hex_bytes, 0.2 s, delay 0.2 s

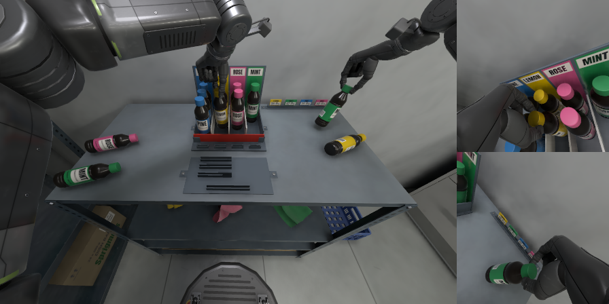R 396 232 498, 0 100 0, -31 0 95, 13, tips 16 26 124, 15 64 126, 7 45 62, -10 43 56, -22 42 51. L -35 233 479, -1 100 2, 44 2 -90, 13, tips 16 -27 124, 16 -64 126, 6 -45 63, -10 -43 55, -22 -41 51. Base. Head 2 40. Camera 1289, 0 74 67, 100 1 0

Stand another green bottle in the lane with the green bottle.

800800800800800800FFF7F480C80180080080080080080080080080080080080080380784B800800800FF7800800800800800800800800800800800800800800800800800800800800
